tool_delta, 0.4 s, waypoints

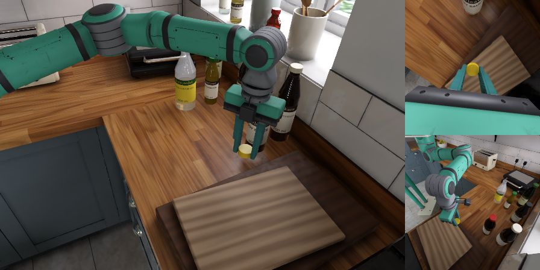R 128 509 545, 0 100 1, 87 1 -50, 37. Camera 1589, 2 65 76, 100 -3 0

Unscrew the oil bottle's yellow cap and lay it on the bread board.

R464546572500500529490
